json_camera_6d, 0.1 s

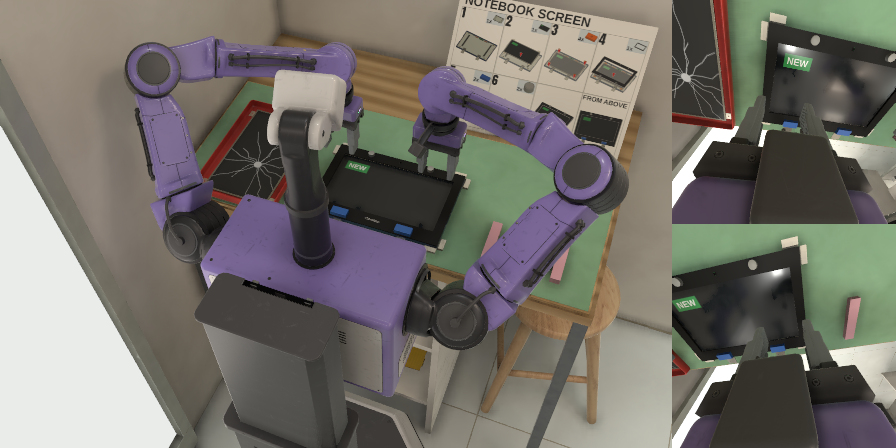R 205 -114 1485, 6 61 79, 92 27 -28, 50. L 9 -172 1545, 6 62 79, 92 27 -29, 50. Base. Camera 1228, -6 -62 -78
{"right": {"position": [0.205, -0.114, 1.485], "rotation": [0.391, -0.739, 0.548, 0.918, 0.275, -0.284], "gripper": 0.050}, "left": {"position": [0.009, -0.172, 1.545], "rotation": [0.391, -0.739, 0.549, 0.918, 0.272, -0.287], "gripper": 0.050}, "base": [0.000, 0.000, 0.000]}

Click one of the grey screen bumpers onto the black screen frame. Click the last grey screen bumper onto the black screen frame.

{"right": {"position": [0.206, -0.092, 1.464], "rotation": [0.391, -0.734, 0.555, 0.918, 0.272, -0.287], "gripper": 0.050}, "left": {"position": [-0.013, -0.157, 1.532], "rotation": [0.391, -0.733, 0.556, 0.919, 0.274, -0.284], "gripper": 0.050}, "base": [0.000, 0.000, 0.000]}
